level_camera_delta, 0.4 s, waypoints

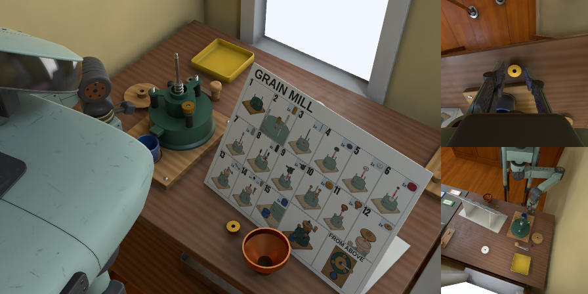R -257 967 858, 0 100 0, -69 0 72, 38. Base. Camera 1004, 0 73 68, 100 1 0

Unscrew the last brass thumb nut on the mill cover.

R520430510499548500500 B500500500
